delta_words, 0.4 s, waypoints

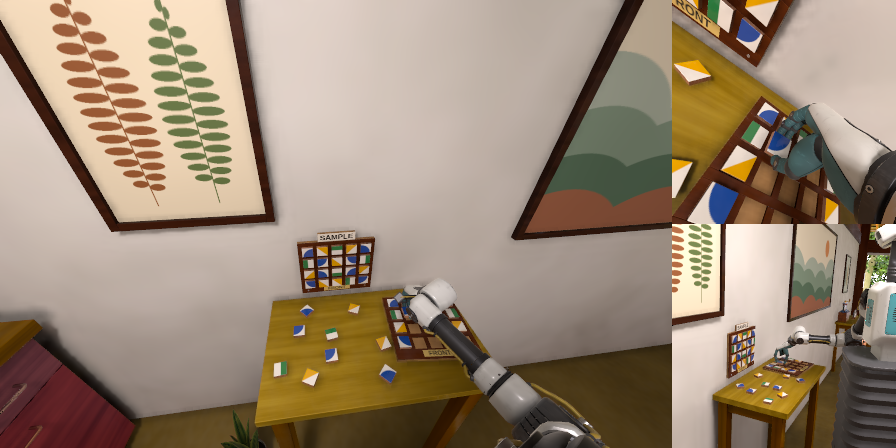R 258 678 528, 0 100 0, -6 0 100, 33, tips 15 23 124, 23 71 125, 7 71 125, -10 43 56, -22 42 51. Base. Camera 730, 0 52 86, 100 0 0

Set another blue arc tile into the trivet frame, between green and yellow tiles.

R right 13 down 7 away 5 cw 2 close 15t501512497i499493498m500493498r500500500l500500500 B500500500
